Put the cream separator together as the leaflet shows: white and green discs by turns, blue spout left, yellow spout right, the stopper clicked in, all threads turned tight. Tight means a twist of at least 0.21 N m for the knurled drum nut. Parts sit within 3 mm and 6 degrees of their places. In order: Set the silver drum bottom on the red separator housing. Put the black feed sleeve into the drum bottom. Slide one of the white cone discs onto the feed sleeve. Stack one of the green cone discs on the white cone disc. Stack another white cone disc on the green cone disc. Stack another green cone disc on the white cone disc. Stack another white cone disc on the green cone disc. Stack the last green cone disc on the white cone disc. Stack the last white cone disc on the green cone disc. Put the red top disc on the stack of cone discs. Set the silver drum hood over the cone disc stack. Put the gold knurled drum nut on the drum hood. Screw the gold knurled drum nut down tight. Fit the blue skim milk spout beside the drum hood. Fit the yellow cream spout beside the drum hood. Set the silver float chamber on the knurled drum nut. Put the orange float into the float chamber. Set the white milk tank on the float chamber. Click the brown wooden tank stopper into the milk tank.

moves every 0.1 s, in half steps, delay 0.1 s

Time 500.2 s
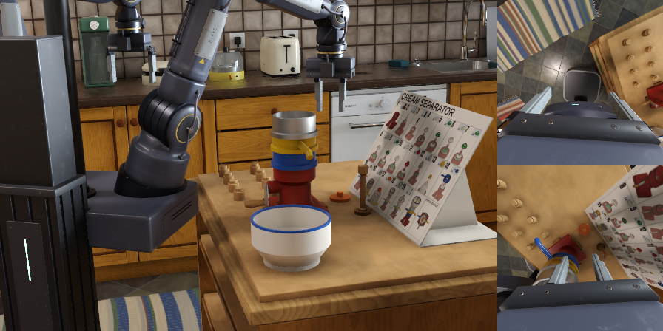C514 R550576652499600499596500472044e491486611 L417554702500600500595500470110e351482662

R523626511502474498500
R513626506502476498500
R508626503500478498500
R502614502500482498500
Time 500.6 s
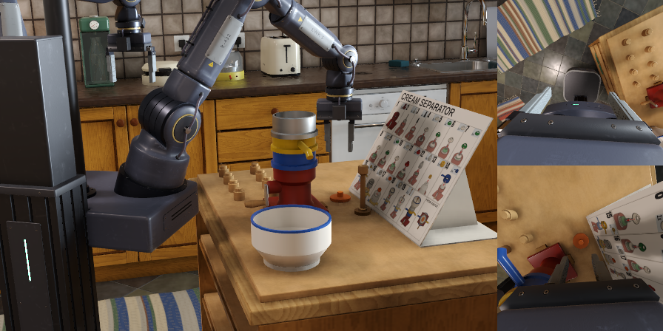C514 R554603654500600500599500490044e502495622 L417554701500600500595500470110e351482662

R500594500502488500500
R498566500502494500500
R498526498500498498500
hold
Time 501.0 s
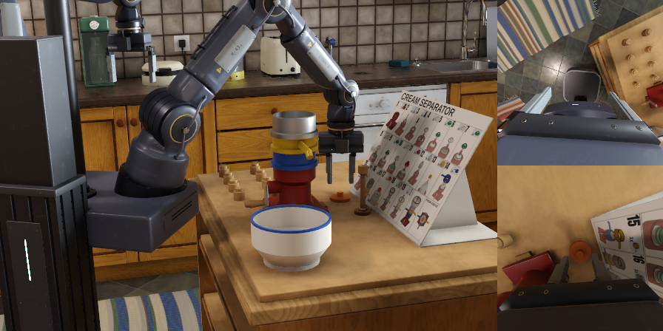C514 R554618655500600500600500496044e509501627 L417554702500600500595500470110e351482662

hold
R498498500
R498510500500500500488
R498530500
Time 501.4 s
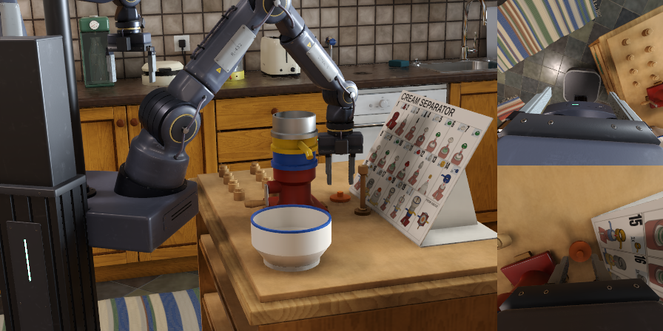C514 R554619654500600500600500496044e509502627 L417554701500600500595500470110e351482662

R498536500
R498528500
R498516498
hold
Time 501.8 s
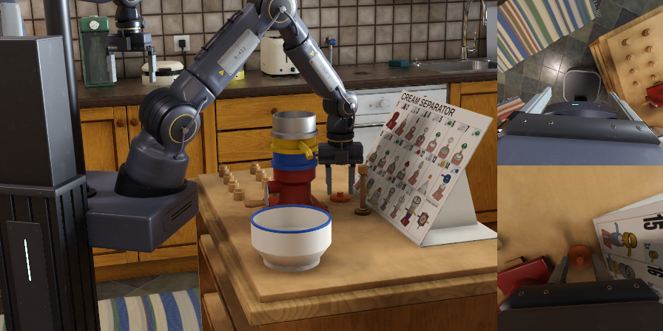C514 R554626654500600500600500496044e512505629 L417554702500600500595500470110e351482662

R498500500
R498498500
R498498500500500500479
hold
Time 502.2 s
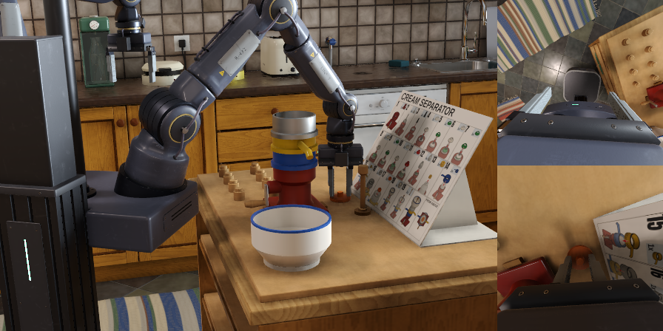C514 R554626654500600500600500496018e512506629 L417554702500600500595500470110e351482662

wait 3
R498498498500500500495
R498498498500500500504
hold
hold
R496464500
R496428500
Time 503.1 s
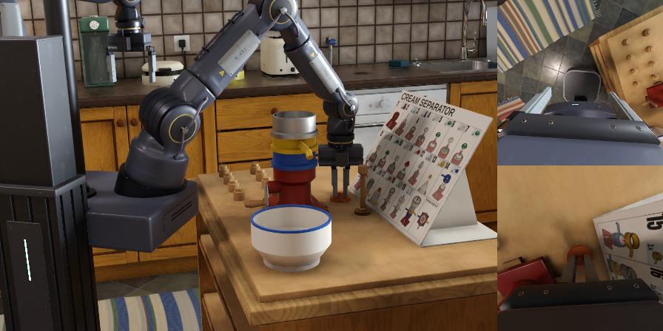C514 R554625654500600500600500496015e511504628 L417554702500600500595500470110e351482662

R496400498
R496388498
R493384495
R491380495
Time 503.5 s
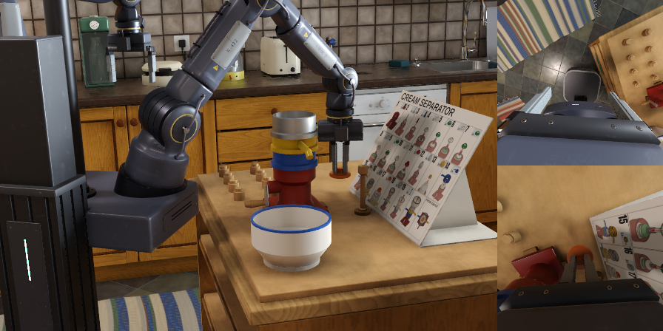C514 R554604654500600500600500496015e501494620 L417554701500600500595500470110e351482662

R487380492
R483384490
R477386487
R470388484
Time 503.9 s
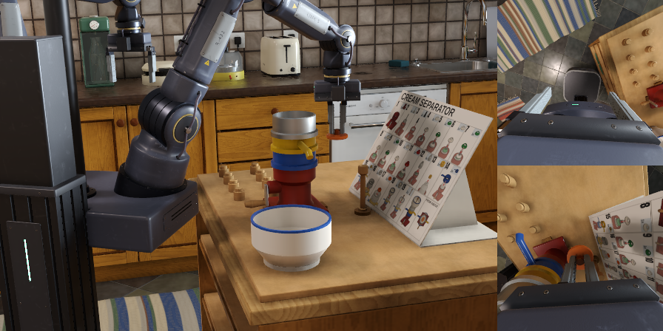C514 R551578652500600500600500496015e491487610 L417554701500600500595500470110e351482662

R453400472
R434422462
R415460451
R408498446
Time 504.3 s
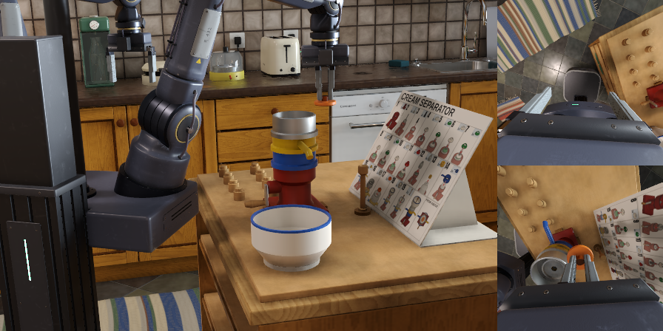C514 R540559646500600500600500496015e478482595 L417554701500600500595500470110e351482662

R415518451
R436522464
R464516479
hold
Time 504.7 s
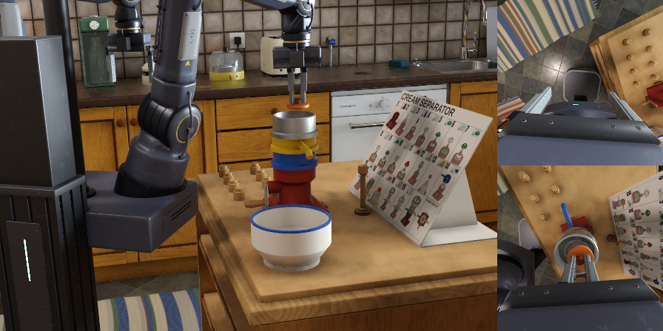C514 R525562636500600500600500496015e469483584 L417554701500600500595500470110e351482662

hold
hold
R498508500
R500520500
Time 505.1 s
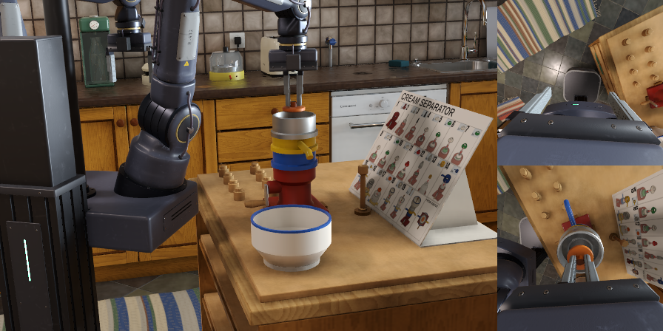C514 R524563636500600500600500496015e470483585 L417554702500600500595500470110e351482662

R500532498
R498538498
R498530500
R498520500
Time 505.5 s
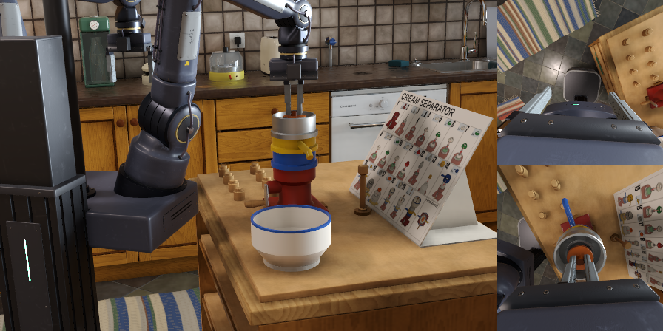C514 R524569636500600500600500496015e471482587 L417554702500600500595500470110e351482662

hold
R498502498
hold
hold
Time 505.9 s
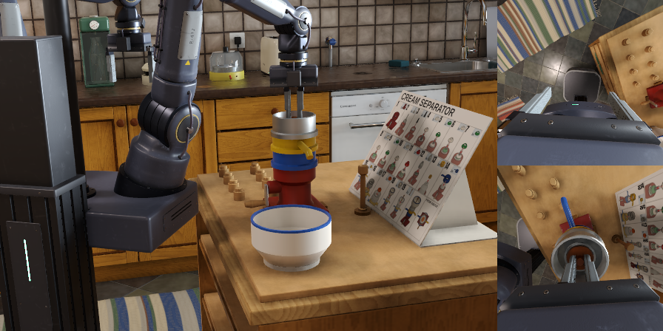C514 R524572636500600500600500496015e472482588 L417554702500600500595500470110e351482662

R498498498500500500514
hold
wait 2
R498494500
R498472500
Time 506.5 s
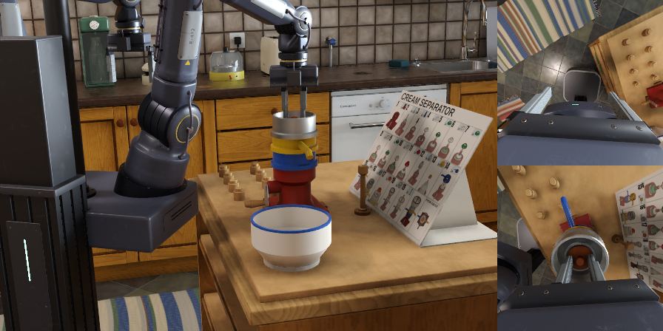C514 R524572636500600500600500496029e472482587 L417554702500600500595500470110e351482662

R495450495500500500509
R477454477
R462470463
R471486470
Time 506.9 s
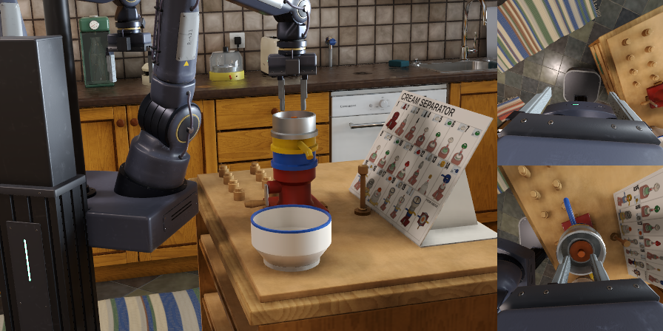C514 R522564633500600500600500496038e466483580 L417554702500600500595500470110e351482662

hold
R496500498500500500500
R498500500
hold
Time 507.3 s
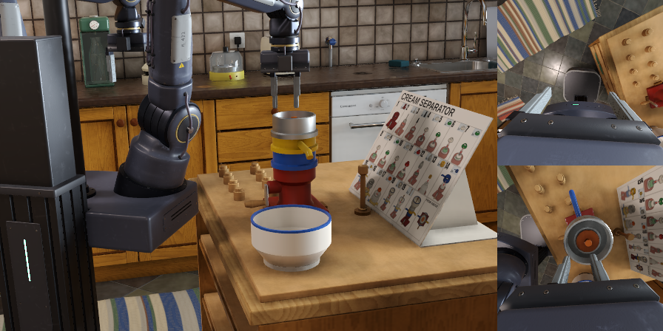C514 R519563631500600500600500496038e464484579 L417554702500600500595500470110e351482662

B495497500
B485491500
B475485500
B465479501
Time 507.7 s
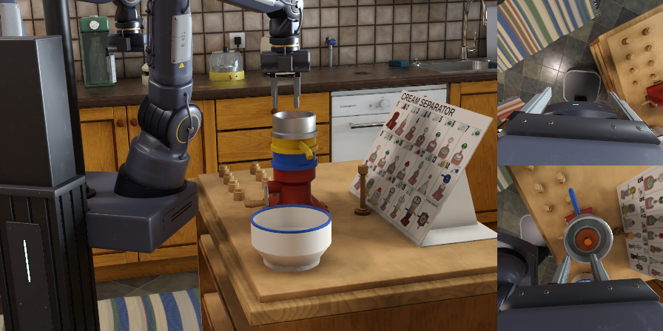C514 R520563629500600500600500496038e465484576 L417554700500600500595500470110e352482659

B457474501
B452471501
B447468501
B446468501
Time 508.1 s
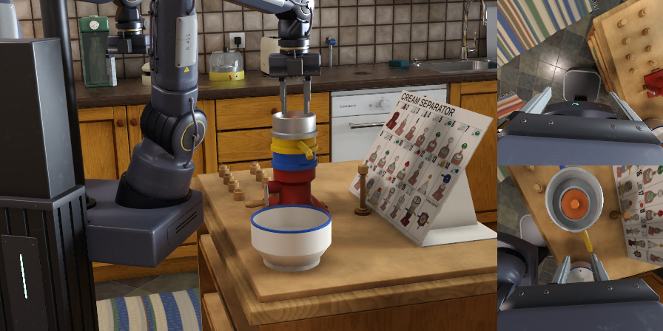C514 R525563604500600500600500496038e471484549 L423554675500600500595500470110e358481632

B444466500
B446468500
B449470501
B455473501
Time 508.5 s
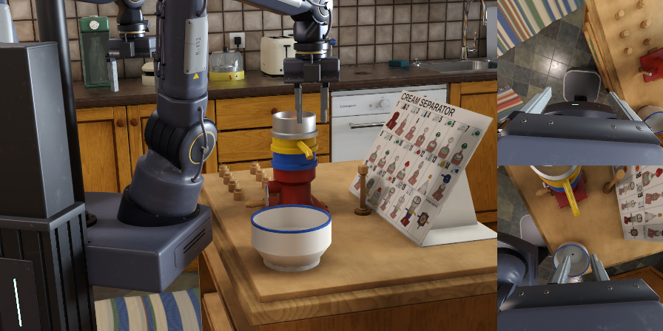C514 R532563577500600500600500496038e478484523 L430554648500600500596500470110e364482606

B462477501
B470482500
B480488500
B490494500
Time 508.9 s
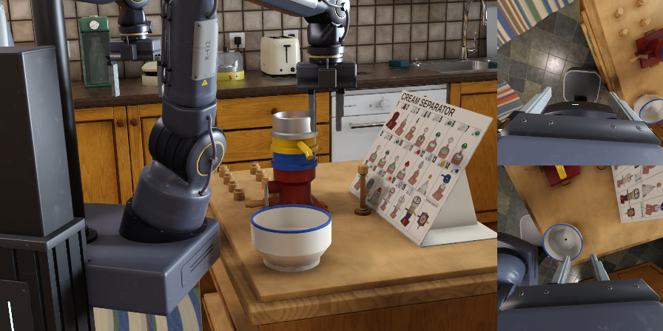C514 R536563560500600500600500496038e482484508 L434554630500600500596500471110e368482590

hold
hold
hold
hold
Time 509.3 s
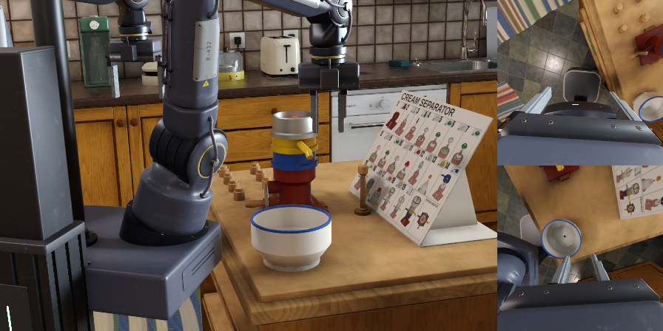C514 R536563559500600500600500497038e482484507 L434554630500600500596500471110e368482589

hold
hold
hold
R498530498
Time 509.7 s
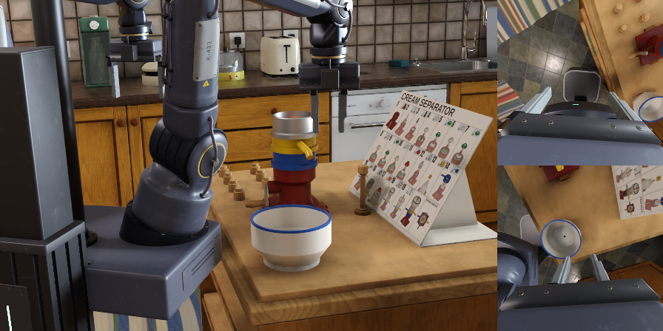C514 R537563559500600500600500497038e482484507 L434554629500600500596500471110e368482589

R498564498
R498586498
R499596496
R499602496
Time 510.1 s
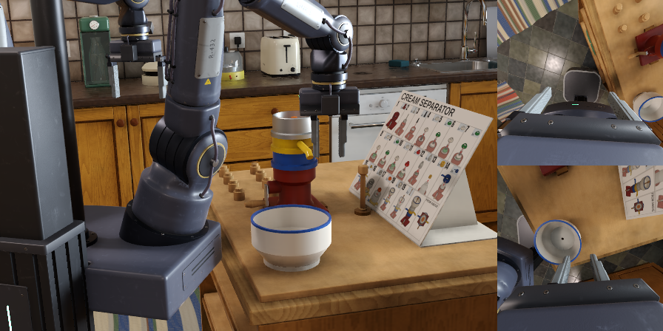C514 R537578559500600500600500496038e485483511 L434554629500600500596500471110e368482589

R500600496
R500584496
R498562498
R498532498
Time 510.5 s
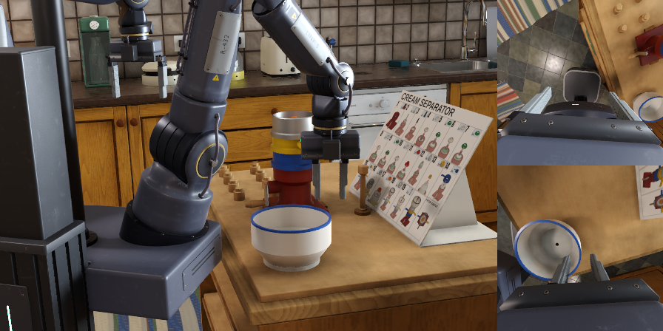C514 R537599558500600500600500496038e497482525 L434554629500600500596500471110e368482589

hold
hold
hold
R498530500500500500488
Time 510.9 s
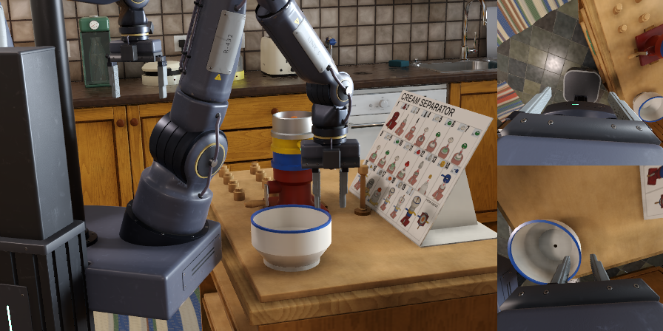C514 R537601558500600500600500496038e497483526 L434554629500600500596500471110e368482589

R496560500
R496560500
R498544498
R498522498
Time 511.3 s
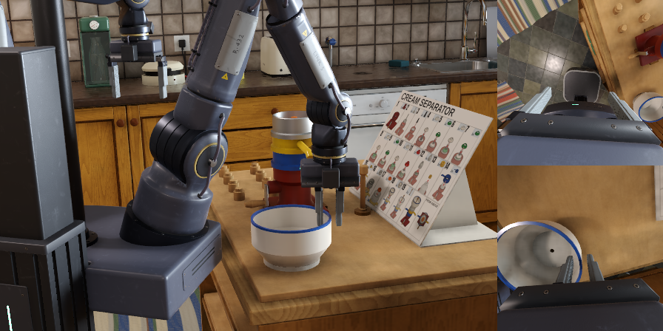C514 R537611558500600500600500496026e504485534 L434554629500600500596500471110e368482589

hold
hold
R498498500500500500474
hold
hold
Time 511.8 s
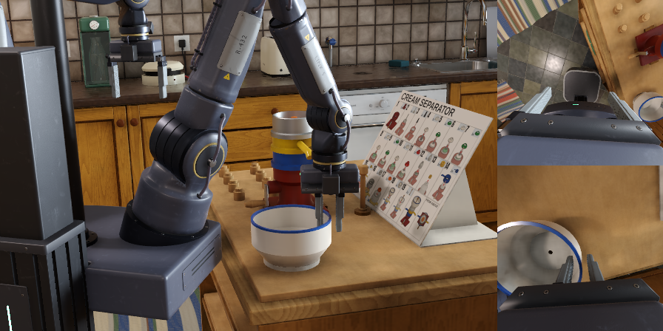C514 R537613558500600500600500496026e507486536 L434554629500600500596500471110e368482589

hold
hold
R498498498
hold
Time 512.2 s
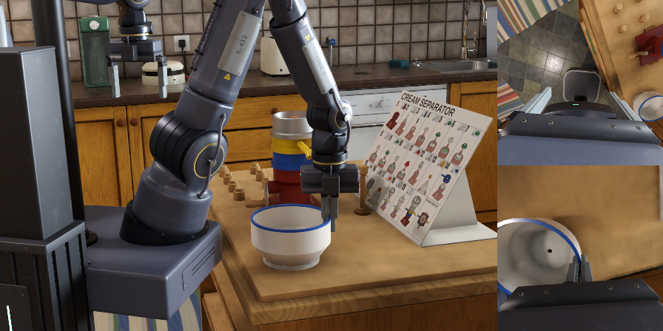C514 R537613558500600500600500496002e507486536 L434554629500600500596500471110e368482589

hold
R499460510
R501420522
R502392534
R503382543
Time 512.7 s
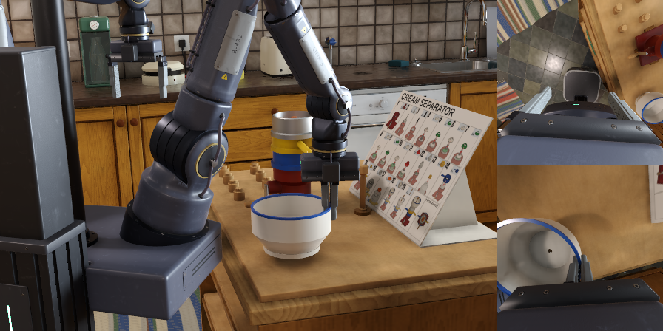C514 R537605561500600500600500497002e501484530 L434554629500600500596500471110e368482589

R504376549
R504378553
R505384561
R505388571
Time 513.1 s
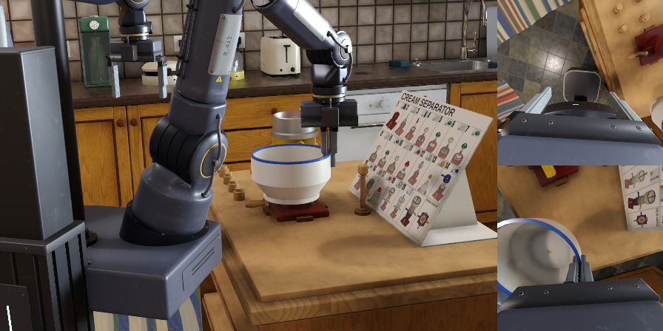C514 R538576573500600500600500496002e493483519 L434554629500600500596500471110e368482589

R506398581
R509408592
R510422598
R509430608
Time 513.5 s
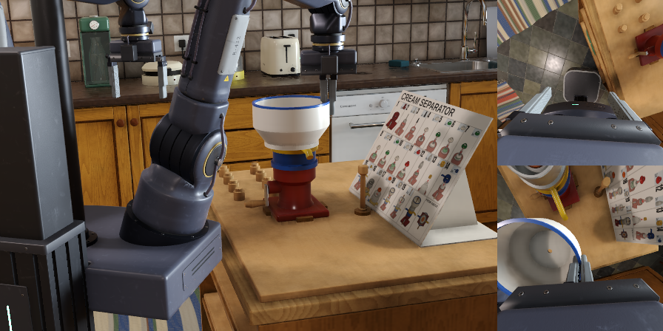C514 R540555591500600499600500496002e499483529 L434554629500600500596500471110e368482589

R510442612
R512450618
R511470620
R511490620502502498500
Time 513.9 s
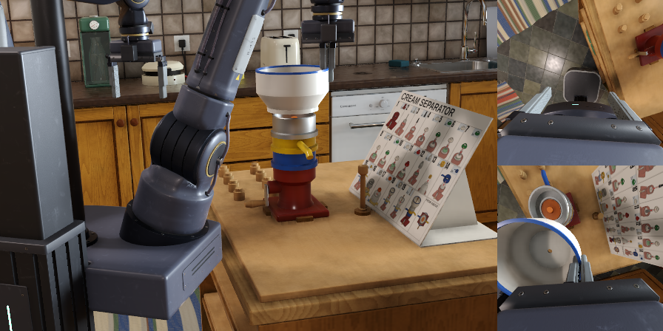C514 R542544613499600499600500497002e505485544 L434554629500600500596500471110e368482589

R508520596
R504540563
R503530529
hold
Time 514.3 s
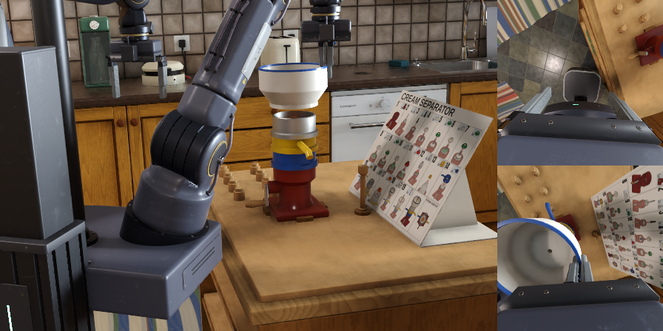C514 R543549635500600499600500496002e509493565 L434554629500600500596500471110e368481589

hold
hold
R499508494498500502500
R497518492
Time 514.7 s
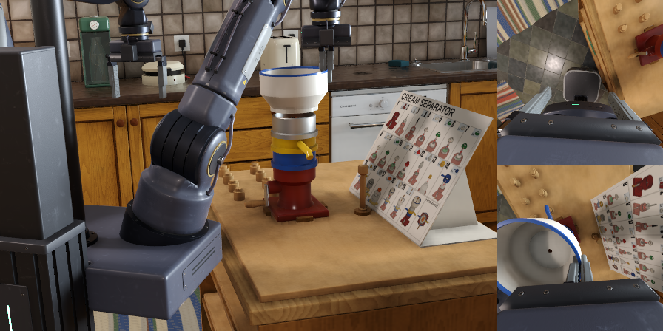C514 R544550635501600500600499496002e509493564 L434554629500600500596500471110e368481589

R497522494
R499516496
R499508496
hold
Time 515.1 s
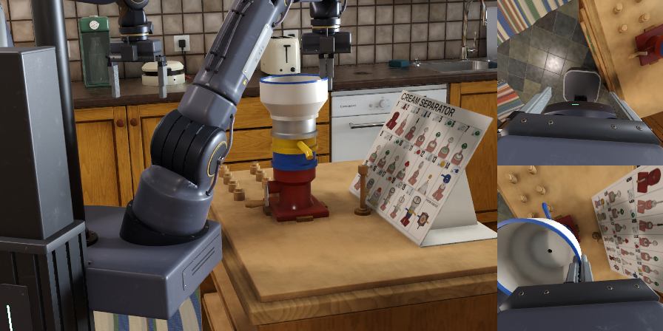C514 R544554635500600499600500496002e510493564 L434554629500600500596500471110e368481589

hold
hold
R498500498498498498515
hold
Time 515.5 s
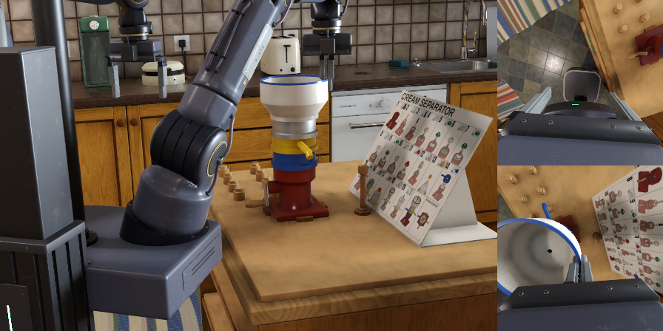C514 R544554634500600500600500496002e510493564 L434554629500600500596500471110e368481589

R496500498
hold
R498498498500500500500
hold
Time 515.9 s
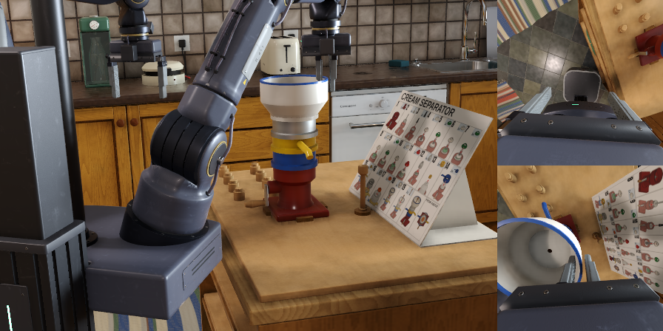C514 R543555634501600499600499496017e510493564 L434554629500600500596500471110e368482589

R498486498
R498464500
R498446500500500500537
R498438500
